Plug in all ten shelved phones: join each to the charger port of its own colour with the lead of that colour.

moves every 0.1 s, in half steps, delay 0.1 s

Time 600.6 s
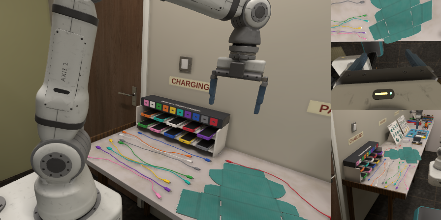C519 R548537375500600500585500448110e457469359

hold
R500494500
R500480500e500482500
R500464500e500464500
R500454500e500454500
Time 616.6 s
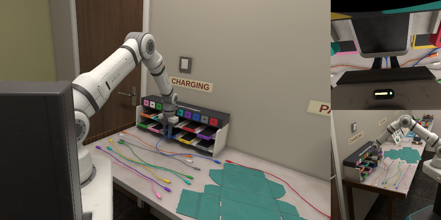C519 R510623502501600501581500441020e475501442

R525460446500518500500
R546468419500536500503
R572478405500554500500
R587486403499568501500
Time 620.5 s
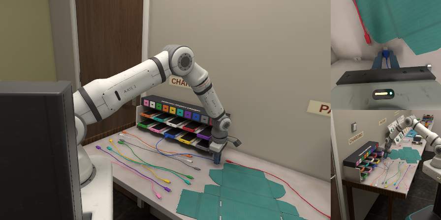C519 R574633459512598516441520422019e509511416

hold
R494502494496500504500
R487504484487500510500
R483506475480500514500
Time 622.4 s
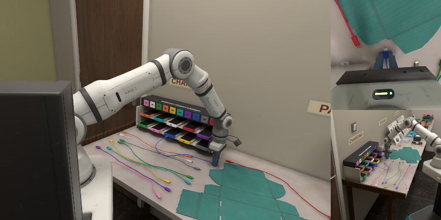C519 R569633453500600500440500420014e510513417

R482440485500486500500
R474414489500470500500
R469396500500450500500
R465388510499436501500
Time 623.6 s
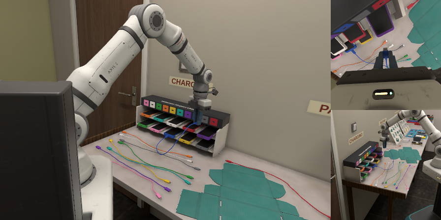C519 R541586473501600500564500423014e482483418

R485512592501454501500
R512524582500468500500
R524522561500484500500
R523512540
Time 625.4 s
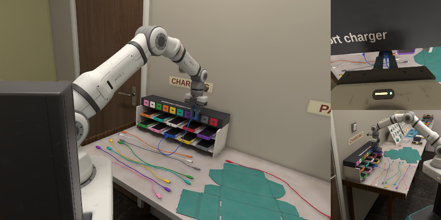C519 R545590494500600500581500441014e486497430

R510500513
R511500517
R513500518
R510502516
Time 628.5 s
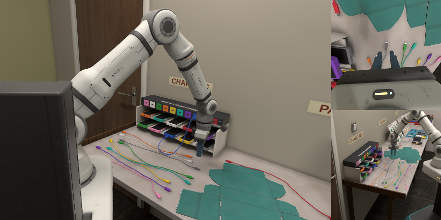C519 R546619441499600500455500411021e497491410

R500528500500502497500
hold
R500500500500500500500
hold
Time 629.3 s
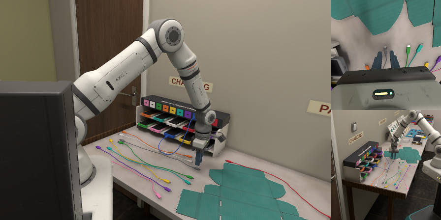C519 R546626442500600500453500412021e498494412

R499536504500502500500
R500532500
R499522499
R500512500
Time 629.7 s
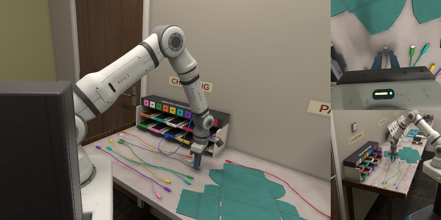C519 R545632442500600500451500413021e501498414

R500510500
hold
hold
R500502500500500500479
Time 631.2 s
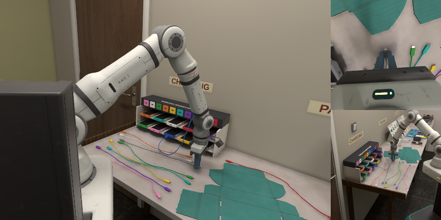C519 R545628442500600500453500412010e498493412

R500384506500464500500
R497376506499454501500
R496372507499446501500
R497374508500442500500
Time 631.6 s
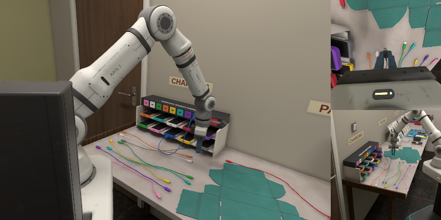C519 R545604443500600500479500402010e487480406

R494382511500442500500
R493394516500444500500
R490426524499454501500
R489464531499464501500
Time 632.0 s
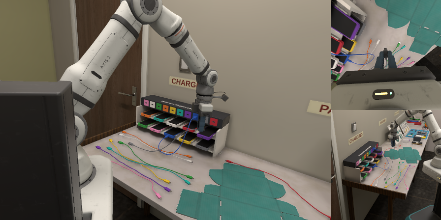C519 R543581446501600500520500402010e478473402

R493516535500464500500
R497558537500460500500
R504592538500452500500
R510612538500444500500
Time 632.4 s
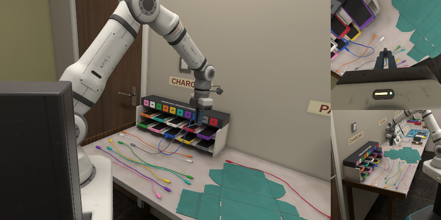C519 R542586453500600500546500411010e482478408

R514620537501444499500
R520620537501452499500
R524608538503462500500
R524594538503474500500
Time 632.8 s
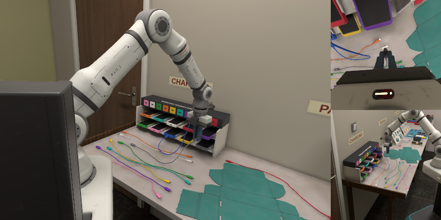C519 R545611461500600500576500434010e492493419

R521566532501486499500
R516540524
R510518513
hold
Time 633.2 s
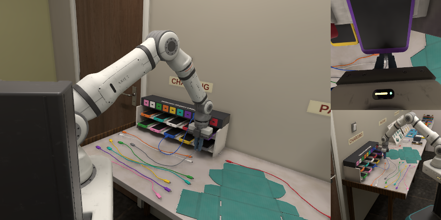C519 R550623468501600501581500442010e497502424

hold
hold
hold
hold
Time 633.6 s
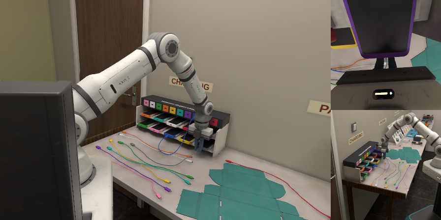C519 R550623468501600501581500442010e497502424

R504500504
R511500508
R511500508
R509500508
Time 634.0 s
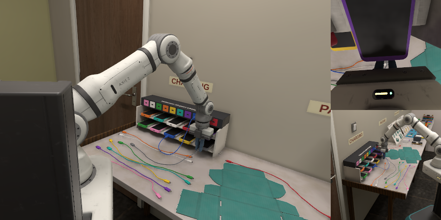C519 R551623469501600501581500442010e498503424

R506500508
R506500511
R509500514
R510500516
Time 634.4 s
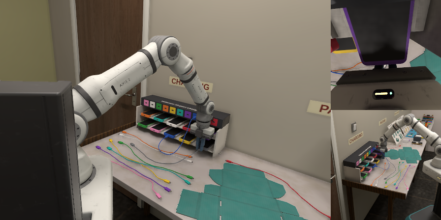C519 R552623470500600500581500441010e498505425

R510500513
hold
hold
R504500504
R501500501501500499510
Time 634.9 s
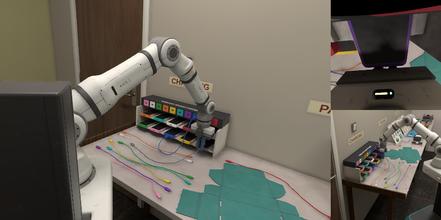C519 R553623471500600500581500441010e498505426

R500500500501500499500
hold
hold
hold
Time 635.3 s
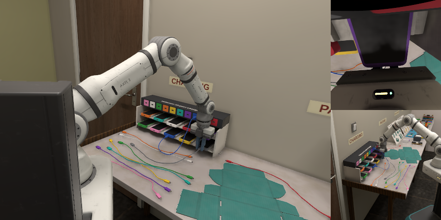C519 R553623471501600501581500441020e498505425

hold
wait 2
R500480500
R497456500500498500500
R490424501500494500500
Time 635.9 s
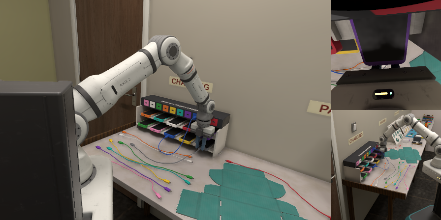C519 R552619471501600501581500442020e497502424

R482402504500488500503
R469386509500484500500
R453384510500480500500
R436388513499476501500
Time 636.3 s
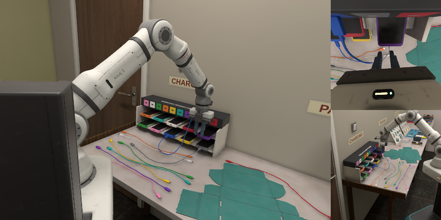C519 R546597472501600501587500451023e487489420

R427392517499474501500
R417400519499474501500
R411406519500472500500
R404414520500470500500
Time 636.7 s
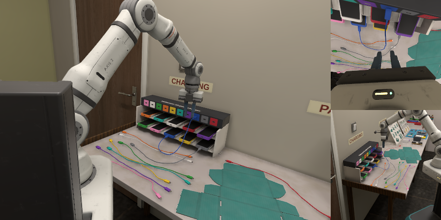C519 R529576476501600501595499469023e473476414

R401418523499468501500
R395426523499468501500
R394430524499466501500
R386442524500466503500
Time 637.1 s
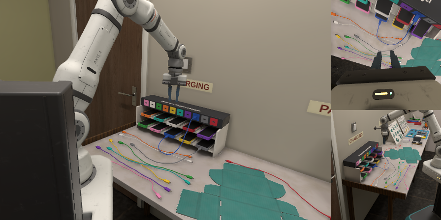C519 R507560480501600500600499492023e459468409

R383456527501466501500
R380486527500466500500
R381516526499466501500
R393554523499468501500
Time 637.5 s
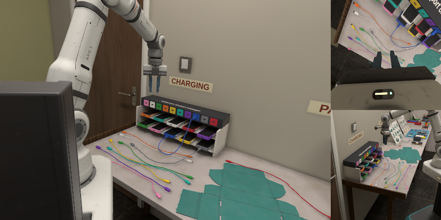C519 R483556486501600500599499517023e448464407

R411584519500468503500
R432608514501468501500
R451620510500470500500
R465626507500472500500
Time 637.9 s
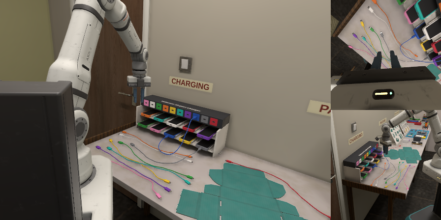C519 R467577489501600500592499539023e445467415

R473628504501474501500
R482628504501476501500
R486626503500478500500
R490622501500480500500
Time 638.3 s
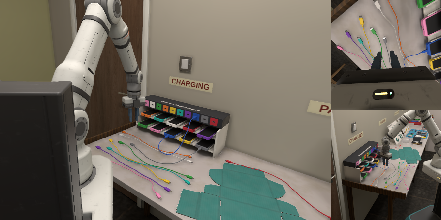C519 R463604490500600500584500554023e447477430

R494612500500484500500
R499590499500490500500
R499564499
R500532500
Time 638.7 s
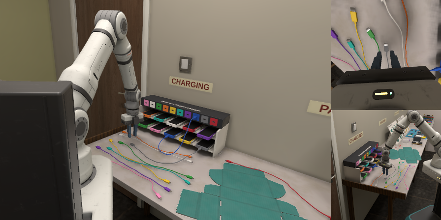C519 R462624490500600499579500561023e449488441

hold
hold
hold
R504508496
R507518493
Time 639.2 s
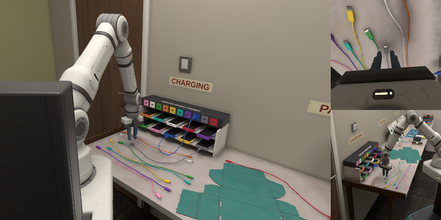C519 R462625491500600500579500561023e450489442

R506530491
R501534496
R500530500
R500524500
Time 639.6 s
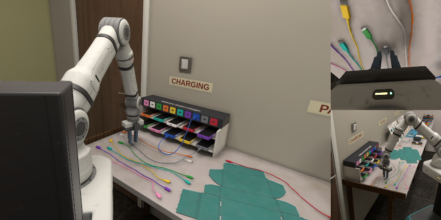C519 R463631489500600500579500561023e451493445

R500514500
R500510500
hold
hold
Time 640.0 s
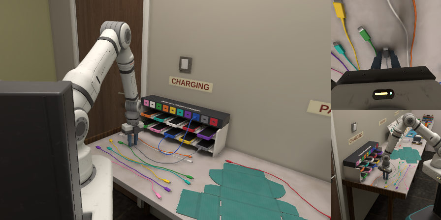C519 R463634489500600500579500561023e452494447

R500502500500500500476
hold
hold
hold
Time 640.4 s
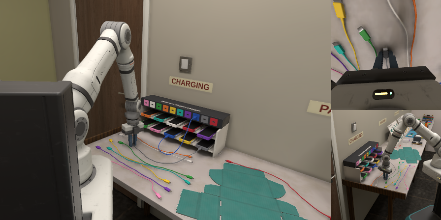C519 R463634489500600500579500561014e452494446

hold
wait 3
R503484497
R508462494500502500500
R521432490500508500500
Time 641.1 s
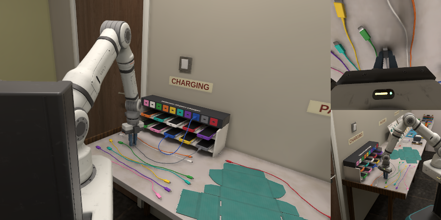C519 R464631489500600500580500560014e452492444

R534412483500518500500
R549398476500528500500
R561396470500534500500
R572400467500540500500
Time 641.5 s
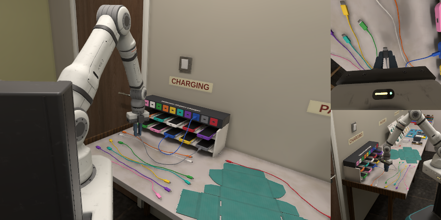C519 R473611484500600500589500545014e454479430

R580408464500544500500
R589418461500546500500
R596426460500548500500
R606438461500552500500
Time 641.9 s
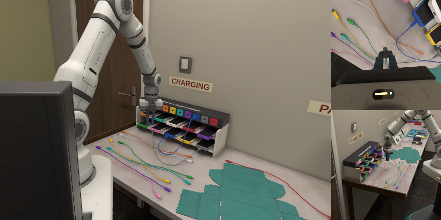C519 R491593476500600501599500514014e458471417

R612450464499552499500
R616462466499550499500
R619472471499550499500
R624484483500548500500
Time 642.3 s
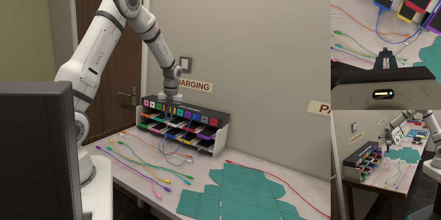C519 R515584469500600501597500477014e467471411

R627496499500544500500
R622512525500540500500
R612524546500536497500
R594530562500528497500
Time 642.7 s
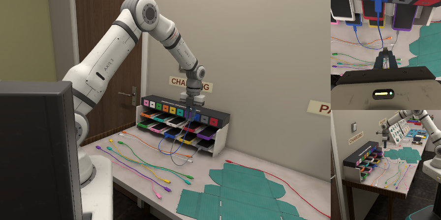C519 R541585473500600500586500449014e482482417

R575528566500518497500
R551520556501510499500
R530512541
R511504523
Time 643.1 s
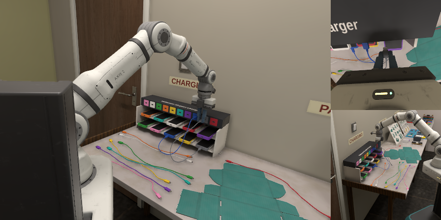C519 R553590484500600501581500441014e490495425

R503500508
hold
hold
hold
hold
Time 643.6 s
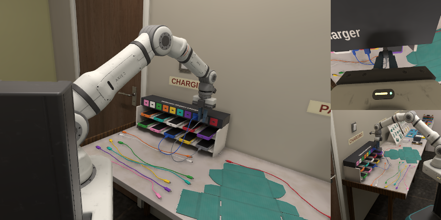C519 R553590485501600501581500441014e490496426

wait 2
R504500504
R509502506
R510502507
R509500508
R507498510
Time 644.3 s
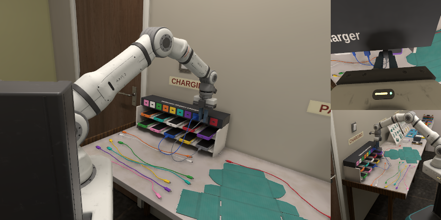C519 R555590486501600501581500441014e492498427

R509500514
R511500517
R513500518
R513502518
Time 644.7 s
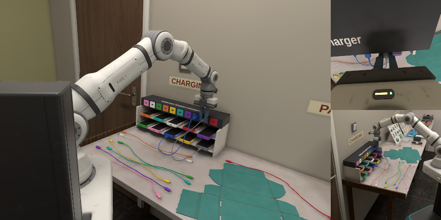C519 R556590488500600500581500441014e493502428

hold
hold
R504500504
R500500500503500497510
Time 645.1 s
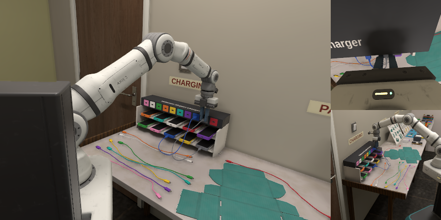C519 R556590488500600500581500441014e493502428

hold
hold
hold
hold
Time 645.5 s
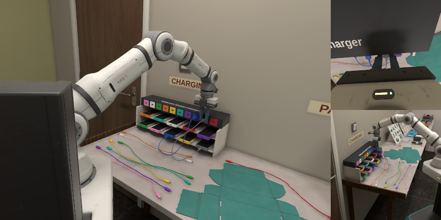C519 R556590488501600501581500441024e492501428

hold
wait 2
R492484500
R475468500500496500500
R439464502500486500500
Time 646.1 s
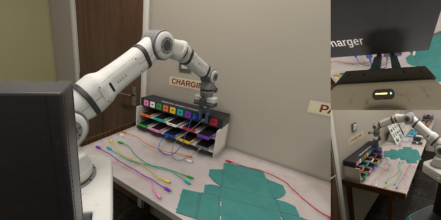C519 R554587488501600501581500442024e491498427

R407476503500476500500
R383490508500464500500
R371502508499454501500
R367510506499446501500
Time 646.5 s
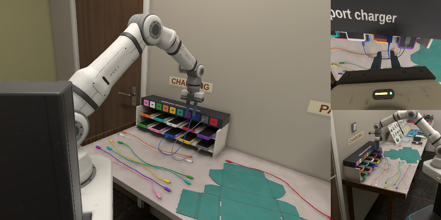C519 R531584490501600501593500463024e478486425

R367514506499442501500
R367516506500438500500
R367518506500436500500
R368520505499434501500
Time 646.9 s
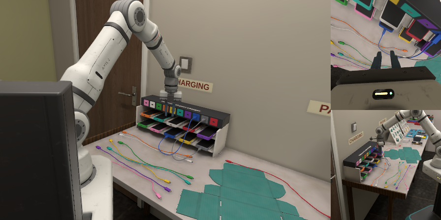C519 R504588491501600501600499507024e464478424

R368524505499434501500
R370530506500434503500
R373536506500434503500
R376544506499436501500
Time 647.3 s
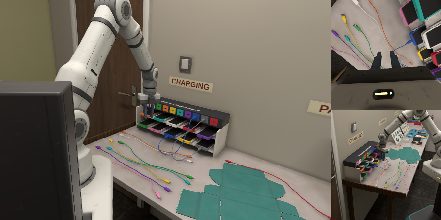C519 R476594492500600500585500553024e452475426

R378552506500440500500
R385566505500446500500
R398580503500450503500
R421590503500458503500
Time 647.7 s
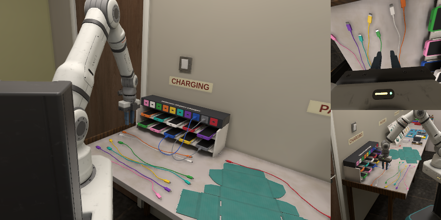C519 R452608493500600500557500582024e442479434

R443594503500468500500
R470578502500482500500
R487554501501492501500
R497526500501498501500
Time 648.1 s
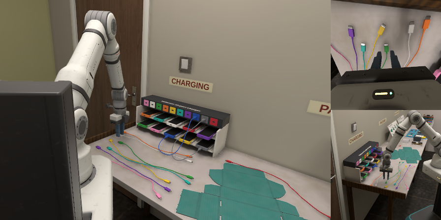C519 R445624494500600500543500590024e439488443

R499508499
hold
hold
R507508499500502500500
R511516497
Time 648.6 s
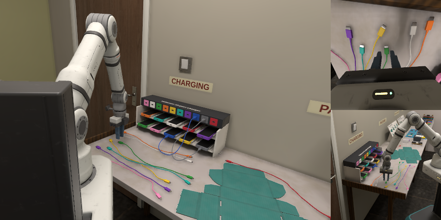C519 R444625494500600500543500590024e439489444

R510528496500504500500
R504534499500504500500
R501532499
R500524500
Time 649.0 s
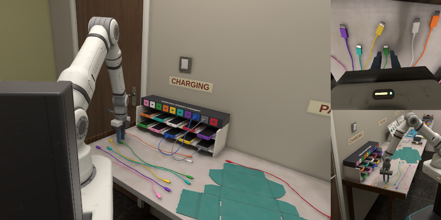C519 R446631493500600500545500589024e441493448

R500514500
R500508500
R500504500
R501502499500502500476
